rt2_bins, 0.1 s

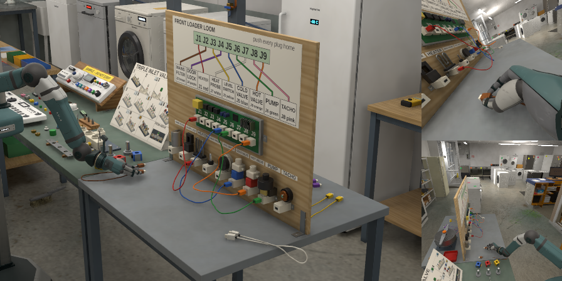R 630 457 28, 23 88 -42, 97 -25 0, 4, tips 15 34 124, 15 61 125, 7 44 65. Base. Camera 2703 -775 995, -75 58 -33, 61 79 -1

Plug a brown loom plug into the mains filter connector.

0 124 139 138 134 128 131 255 128 128 128 128 128 128 128 129 127 128 128 128
